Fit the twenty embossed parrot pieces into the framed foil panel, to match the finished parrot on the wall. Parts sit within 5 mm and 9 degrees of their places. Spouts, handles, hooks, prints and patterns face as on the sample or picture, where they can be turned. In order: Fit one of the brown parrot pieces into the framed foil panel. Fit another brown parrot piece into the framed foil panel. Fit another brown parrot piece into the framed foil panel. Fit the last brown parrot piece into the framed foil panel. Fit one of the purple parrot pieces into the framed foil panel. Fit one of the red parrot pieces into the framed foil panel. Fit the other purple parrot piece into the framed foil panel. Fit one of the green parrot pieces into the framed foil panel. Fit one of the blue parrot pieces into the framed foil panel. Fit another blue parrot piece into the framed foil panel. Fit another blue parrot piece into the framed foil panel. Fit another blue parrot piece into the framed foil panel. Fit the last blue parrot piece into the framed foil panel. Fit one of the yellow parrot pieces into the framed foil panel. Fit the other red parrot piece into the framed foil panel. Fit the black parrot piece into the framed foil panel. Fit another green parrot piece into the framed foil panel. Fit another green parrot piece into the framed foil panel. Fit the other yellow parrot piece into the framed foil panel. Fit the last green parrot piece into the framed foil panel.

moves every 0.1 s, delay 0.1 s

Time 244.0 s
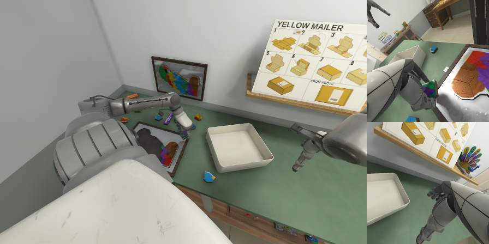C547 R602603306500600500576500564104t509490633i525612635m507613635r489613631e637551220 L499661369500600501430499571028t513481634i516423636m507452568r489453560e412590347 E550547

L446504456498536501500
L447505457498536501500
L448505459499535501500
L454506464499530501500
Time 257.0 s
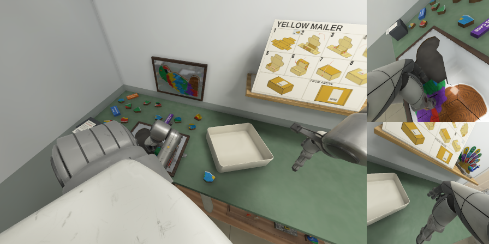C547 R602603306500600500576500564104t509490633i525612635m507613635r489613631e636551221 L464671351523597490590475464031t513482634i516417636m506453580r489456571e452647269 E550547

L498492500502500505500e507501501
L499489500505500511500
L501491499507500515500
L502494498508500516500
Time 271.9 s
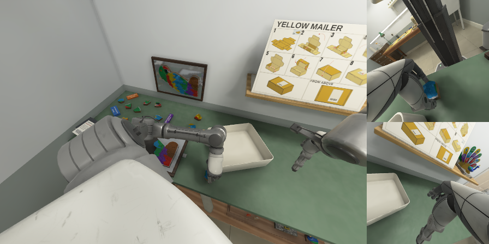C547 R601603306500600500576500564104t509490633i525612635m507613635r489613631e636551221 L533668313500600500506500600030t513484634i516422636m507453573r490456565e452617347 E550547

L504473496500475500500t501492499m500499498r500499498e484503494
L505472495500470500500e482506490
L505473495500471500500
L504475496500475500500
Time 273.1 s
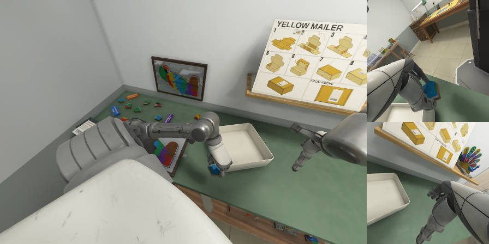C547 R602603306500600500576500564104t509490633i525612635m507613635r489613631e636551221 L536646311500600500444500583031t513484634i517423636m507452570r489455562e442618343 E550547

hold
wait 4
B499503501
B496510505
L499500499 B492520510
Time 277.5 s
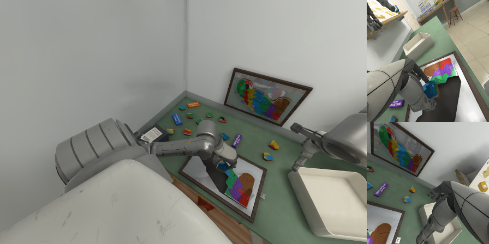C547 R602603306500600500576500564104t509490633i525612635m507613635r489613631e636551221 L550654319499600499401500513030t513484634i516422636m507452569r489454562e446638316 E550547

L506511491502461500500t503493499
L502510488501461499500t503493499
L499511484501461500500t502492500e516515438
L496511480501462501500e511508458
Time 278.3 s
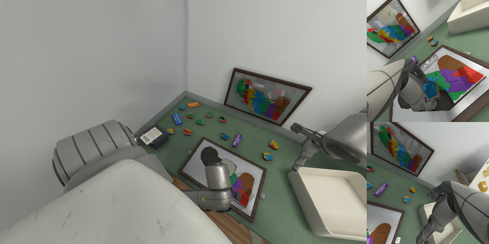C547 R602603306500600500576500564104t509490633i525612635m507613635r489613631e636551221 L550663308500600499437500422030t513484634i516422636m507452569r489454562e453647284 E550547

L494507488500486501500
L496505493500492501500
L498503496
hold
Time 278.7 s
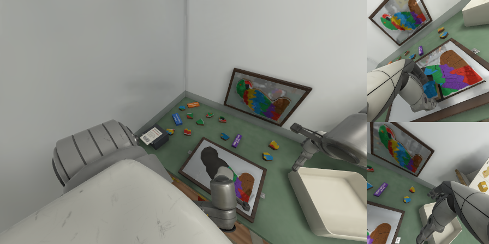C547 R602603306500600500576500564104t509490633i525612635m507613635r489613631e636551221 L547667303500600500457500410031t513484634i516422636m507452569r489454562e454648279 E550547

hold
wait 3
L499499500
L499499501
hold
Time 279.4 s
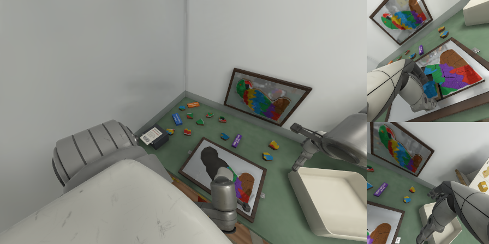C547 R602603306500600500576500564104t509490633i525612635m507613635r489613631e636551221 L547667302500600500457500410031t513484634i516422636m507452569r489454562e454648279 E550547

hold
hold
L499503500500499500500
L499507500
L500508500
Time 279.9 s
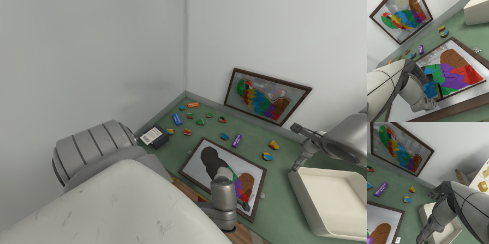C547 R602603306500600500576500564104t509490633i525612635m507613635r489613631e636551221 L547668303500600500457500409031t513484634i516422636m507452569r489454562e454647278 E550547

L500507500
L501505500
L502502499
L502501499
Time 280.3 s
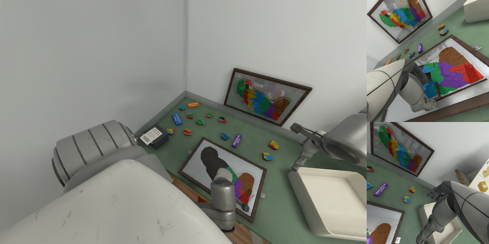C547 R602603306500600500576500564104t509490633i525612635m507613635r489613631e636551221 L548671303500600500458500409031t513484634i516422636m507452569r489454562e454647278 E550547

L501502499
L499503499
L498503498t501494500i500506499
L499502499t500498500i500502500
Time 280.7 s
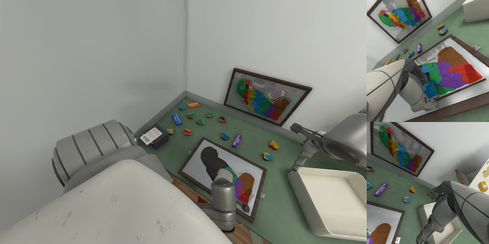C547 R602603306500600500576500564104t509490633i525612635m507613635r489613631e636551221 L548672303500600500457500410031t513484634i516422636m507452569r489454562e453647278 E550547

L499501499t500501500i500499500
hold
Lt500501500
Lt499502500i500499500
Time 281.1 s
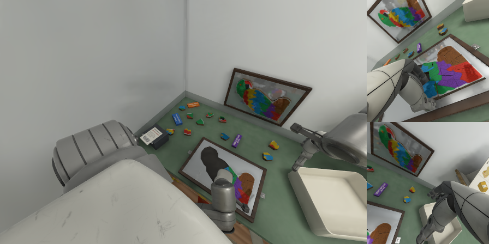C547 R602603306500600500576500564104t509490633i525612635m507613635r489613631e636551221 L548672303500600500457500410032t513484634i516420636m507452569r489454562e453647278 E550547

Lt499504500i500497500
Lt499508500i501493500m500501503r500501503
Li501492499m500500506r500501505
Lt499507500i500495499m500500507r500502507
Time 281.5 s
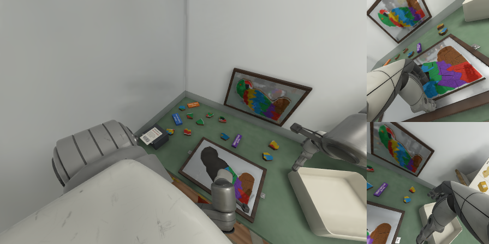C547 R602603306500600500576500564104t509490633i525612635m507613635r489613631e636551221 L548672302500600500457500410040t512489634i517414636m507453572r490455565e453647278 E550547

Lm500500507
L499498500i499501500r500501504
L499495500i500501500m500500503
L499490499
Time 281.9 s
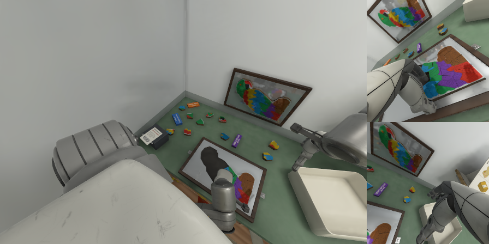C547 R602603306500600500576500564104t509490633i525612635m507613635r489613631e636551221 L548671303500600500458500409043t512491634i516413635m507453579r490456570e454647278 E550547

L499486499
L500488499t500497500e506501504
L500492500t501495500
L499496500t501495500
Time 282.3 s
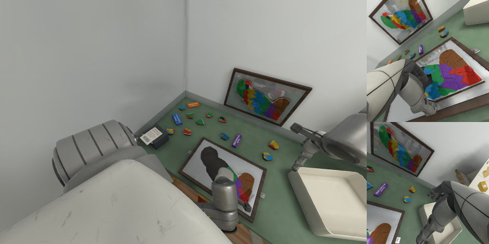C547 R602603306500600500576500564104t509490633i525612635m507613635r489613631e636551221 L548667302500600500457500410043t512492634i516413635m507453580r490456571e455648278 E550547

Lt501496500
Lt501497500
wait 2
Lt500502501i501496501m500500505
Lt498509501i503488502m499495524
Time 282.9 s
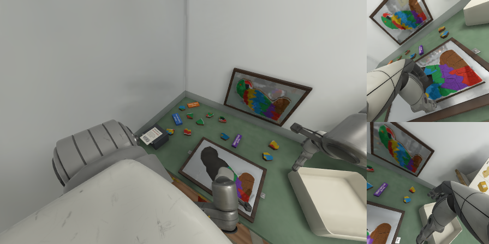C547 R602603306500600500576500564104t509490633i525612635m507613635r489613631e636551221 L548667303500600500457500410038t513486634i516412635m507453581r490456571e455648279 E550547

Lt497518501i505481501m498471547
Lt497520499i507483500m499444548
Lt498515498i507487498m499446529
Lm503462508
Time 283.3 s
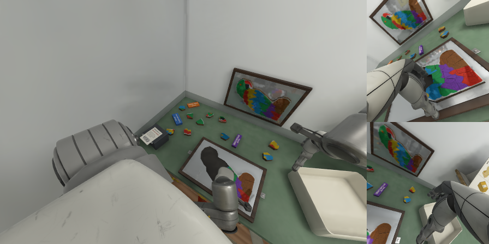C547 R602603306500600500576500564104t509490633i525612635m507613635r489613631e636551221 L548667303500600500457500410094t509508634i524391636m505404635r490456571e455648279 E550547

Lm502483500
hold
L499499500t500498500i500501500m500502499
L498497505t501494501i500504501m500508500
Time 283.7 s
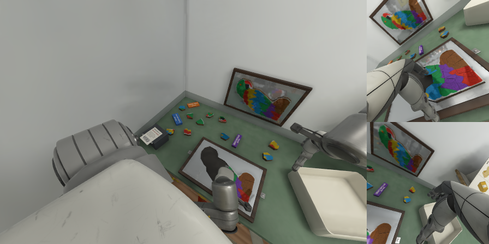C547 R602603306500600500576500564104t509490633i525612635m507613635r489613631e636551221 L548667303500600500457500410104t509510633i526389635m507389635r490456571e455648279 E550547

L496495511499501499500t501491501i500507500m500511500
L492494522t502490500i500507499m500511500
L488493533500501500500t502490500m500511500
L484493546500502500500t502490500i500506499m500511500e486496531
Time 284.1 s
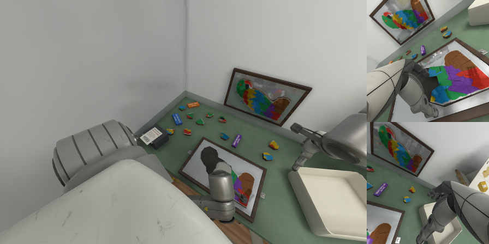C547 R602603306500600500576500564104t509490633i525612635m507613635r489613631e636551221 L545665311500600499456499410081t511498634i525399636m507403635r490456571e453647283 E550547

L480494556t502490500i500507500m500511500e481493538
L478494563501503500500t502490500i500510500m500505500e478490541
L477494565501503500500t501496500i500510500m500504500e477487540
L477495566501503499500t501496500i500504500e476484540
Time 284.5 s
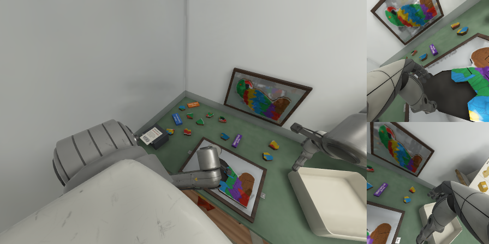C547 R602603306500600500576500564104t509490633i525612635m507613635r489613631e636551221 L538663333500600499453499412061t512487634i525408636m507412635r490456571e446644295 E550547

L477496566501502499500t500501500m500501500e477482538
L477497567501502500500t500496500i500501500m500502500e479480537
L477497567501502500500t500499500m500501500e480478535
L477498566501503500500t500498500i500501500
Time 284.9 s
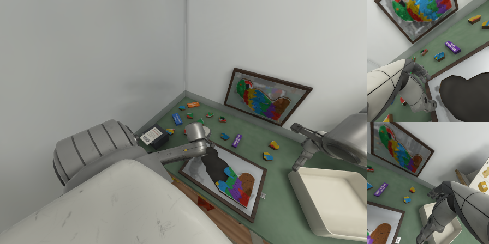C547 R602603306500600500576500564104t509490633i525612635m507613635r489613631e636551221 L529662362500600499450499414056t513485634i525412636m507414635r490456571e436637312 E550547

L477499566501503500500i500502500
L477500567501502500500
L477501567501502499500
L477502567501502499500
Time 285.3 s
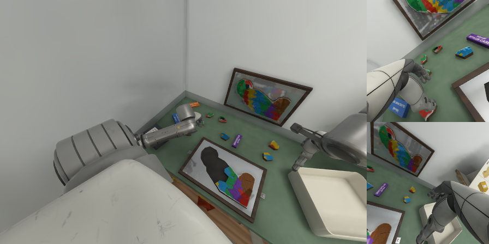C547 R602603306500600500576500564104t509490633i525612635m507613635r489613631e637551221 L519662390500600499446499416054t513484634i525414636m507414635r490456571e430627325 E550547

L477503566501502500500
L477504566501503500500
L477505566501503500500
L477506565501502500500
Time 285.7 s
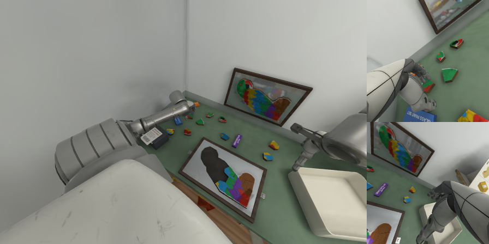C547 R602603306500600500576500564104t509490633i525612635m507613635r489613631e637551220 L510663419501600498442499418054t513484634i525414636m507414635r490456571e429617337 E550547

L478507562502502500500
L481508554502502501500
L484508544
L488508531501501500500
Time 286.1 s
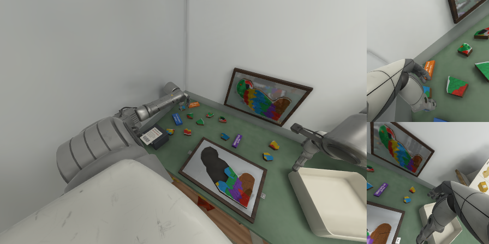C547 R602603305500600500576500564104t509490633i525612635m507613635r489613631e637551220 L502666444501600499440500420054t513484634i525414636m507414635r490456571e436608349 E550547

L492507520
L496505509
L498503502
hold
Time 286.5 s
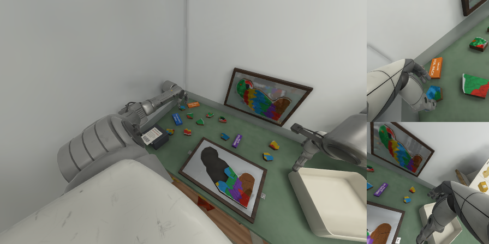C547 R602603305500600500576500564104t509490633i525612635m507613635r489613631e637551220 L499669452501600499439500421054t513484634i525414636m507414635r490456571e444605354 E550547

L500500498
hold
hold
hold
hold
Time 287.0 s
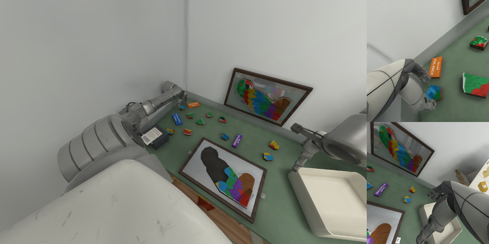C547 R602603305500600500576500564104t509490633i525612635m507613635r489613631e637551220 L499669452501600500439500421054t513484634i525414636m507414635r490456571e444605354 E550547

L500498497
hold
L500498497
hold
hold
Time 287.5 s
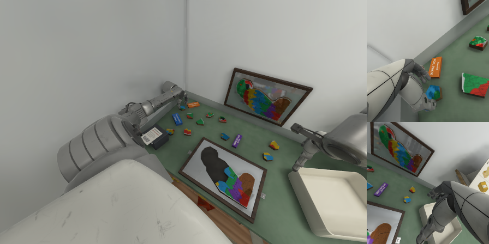C547 R602603305500600500576500564104t509490633i525612635m507613635r489613631e637551220 L499669451501600500439500421054t513484634i525414636m507414635r490456571e443605354 E550547

hold
L500501498500500501500
L499505498500499501500
L499509498
L499511498t500499500i500502500m500502500
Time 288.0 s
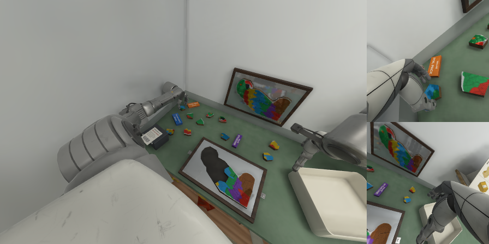C547 R602603305500600500576500564104t509490633i525612635m507613635r489613631e637551220 L499672451500600499440499420054t513484634i525414636m507414635r490456571e445606354 E550547

L500508498t501495500i500505500m500505500
L500505498t501492500i500508500m500508500
Lt502490500i500510500m500510500
Lt501491500i500505500m500505500
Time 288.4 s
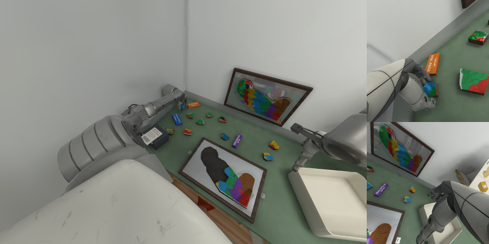C547 R602603305500600500576500564104t509490633i525612635m507613635r489613631e637551220 L499675451500600499440499420040t514478634i525422636m507421635r490456571e446607354 E550547

Lt500502500i500505500m500500499
Lt500498499i500502499m500502499
Lt500493499i500503499m500505499r500500497
Lt501493499i500501500m500503500
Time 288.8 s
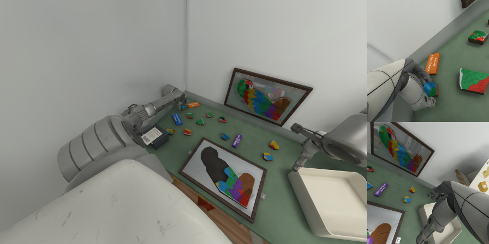C547 R602603305500600500576500564104t509490633i525612635m507613635r489613631e637551220 L499675451500600499440499420039t514479634i526424635m507422635r490456571e446607354 E550547

L500497499r500500497
L500492499t500495499m500503499r500500497
L499486498t500495499i499503499
L497481493501497500500r500499498
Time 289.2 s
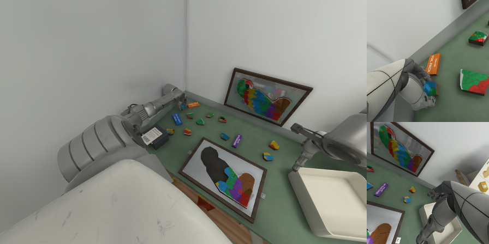C547 R602603305500600500576500564104t509490633i525612635m507613635r489613631e637551220 L499673451500600500440500420038t514477634i526423636m507422636r490456566e446607354 E550547

L495479486500492500500
L492480473500486500500
L488482462500479500500t501493499r500499498
L483486449500471500500t501493499m500504499
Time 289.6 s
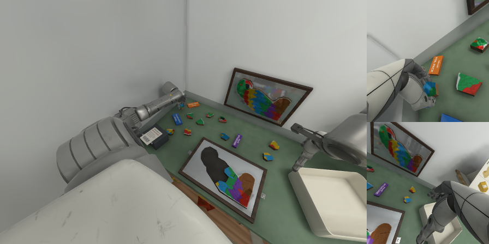C547 R602603305500600500576500564104t509490633i525612635m507613635r489613631e637551220 L496665443500600500453500412038t514478634i525424635m507423635r490455565e437608349 E550547

L480489441499465500500t501492499i500503500r500499498
L480492442499466500500t501492499r499499498
L482494450500470500500t501492499
L487497462500477501500t500493499m500505499
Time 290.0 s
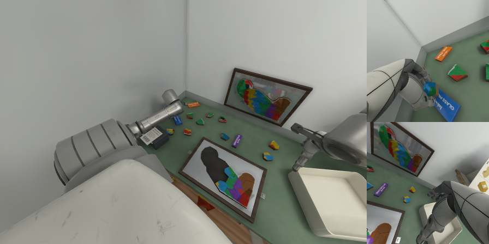C547 R602603306500600500576500564104t509490633i525612635m507613635r489613631e637551221 L487661419501600501503501400038t514477634i526424636m507423635r489454562e426623329 E550547

L492499474499485501500
L496500486498492501500
hold
L500499498
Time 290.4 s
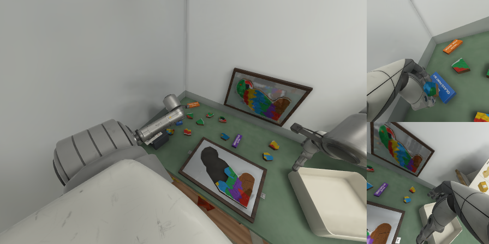C547 R602603306500600500576500564104t509490633i525612635m507613635r489613631e637551221 L485661412500600500517500402038t514477634i526424636m507423635r489454562e427626325 E550547

hold
hold
B501498500
B502491500
B505481500
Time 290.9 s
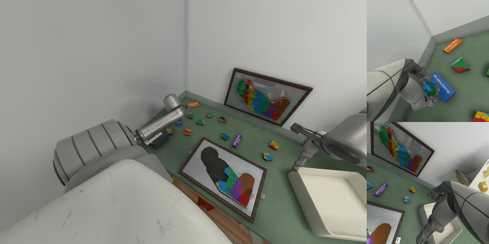C547 R602603306500600500576500564104t509490633i525612635m507613635r489613631e637551220 L485661412500600500517500401038t514477634i526424636m507423635r489454562e428626325 E550547

B508471501
B511461501
L502498497 B512453501
B514446501
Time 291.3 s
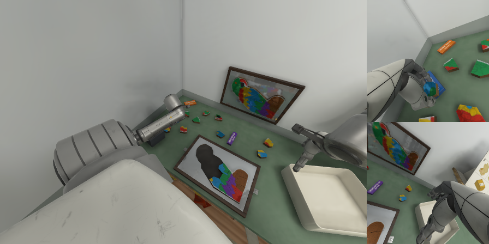C547 R603603305500600500577500564104t509490633i525612635m507613635r489613631e638551219 L486661412500600499517500401038t514477634i526424636m507423635r489454562e429626324 E550547

B516441501
B517436501
B518434501
B518433501
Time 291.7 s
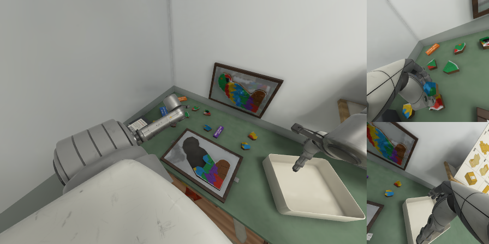C547 R602603305500600500576500564104t509490633i525612635m507613635r489613631e637551220 L485661412500600499517499401038t514477634i526424636m507423635r489454562e428626324 E550547

B518433501
B517435501
B516439502
B515444501
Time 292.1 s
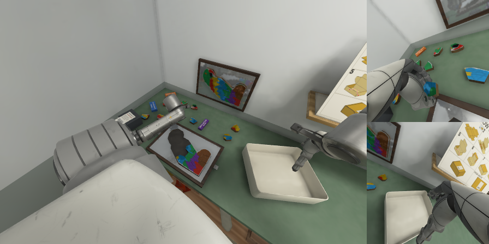C547 R601603306500600500576500564104t509490633i525612635m507613635r489613631e636551221 L484661412500600500517500401038t514477634i526424636m507423635r489454562e427626325 E550547

B513450501
B511458501
B509467501
B507477500
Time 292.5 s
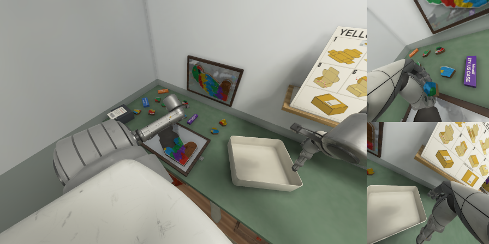C547 R601603306500600500576500564104t509490633i525612635m507613635r489613631e637551221 L484660413499600500517500401038t514477634i526424636m507423635r489454562e428626324 E550547

B504487500
hold
hold
hold
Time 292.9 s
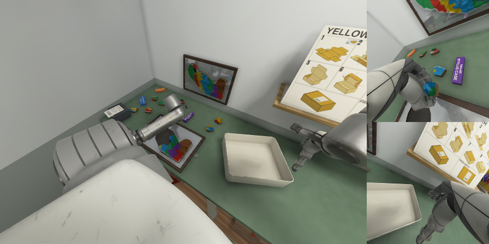C547 R601603306500600500576500564104t509490633i525612635m507613635r489613631e636551221 L484661412499600500517500401038t514477634i526424636m507423635r489454562e427626325 E550547

hold
hold
hold
hold
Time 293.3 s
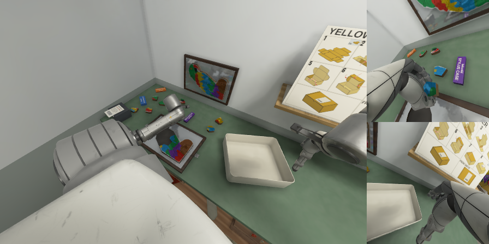C547 R602603306500600500576500564104t509490633i525612635m507613635r489613631e637551220 L485661412500600500517500401038t514477634i526424636m507423635r489454562e427626325 E550547

hold
hold
hold
L499499494500498500500
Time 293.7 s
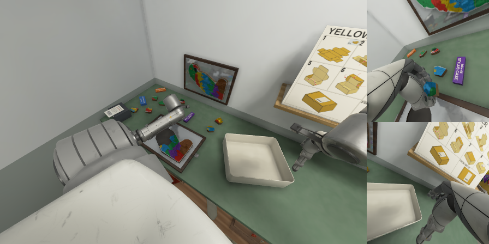C547 R602603306500600500576500564104t509490633i525612635m507613635r489613631e637551221 L485661412500600500517500401038t514477634i526424636m507423635r489454562e428626325 E550547

L497500489501494500500
L494502480501489500500
L492503471500485500500
L488504461500479500500
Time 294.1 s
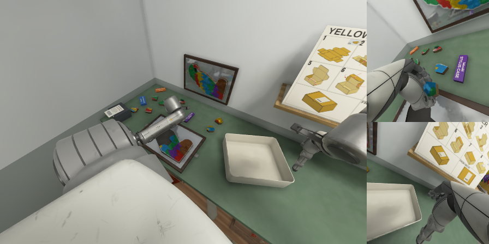C547 R602603306500600500576500564104t509490633i525612635m507613635r489613631e637551220 L483661408500600500525500403038t514477634i526424636m507423635r489454562e428629321 E550547

L486504453500474500500
L484504448499470500500e515520467
L484505447499470501500e516518467
L486505453499473501500e516515470
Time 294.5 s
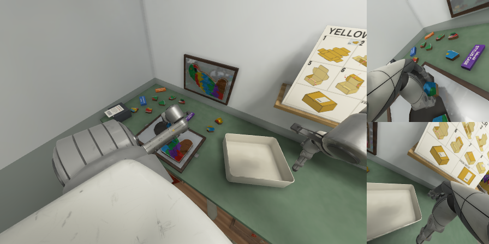C547 R602603306500600500576500564104t509490633i525612635m507613635r489613631e637551221 L478663390501600501557500418038t514477634i526424636m507423635r489454562e432637308 E550547

L488505461499478501500
L491505471499484501500
L494505480499489501500e520511481
L497503489499494500500e521509485
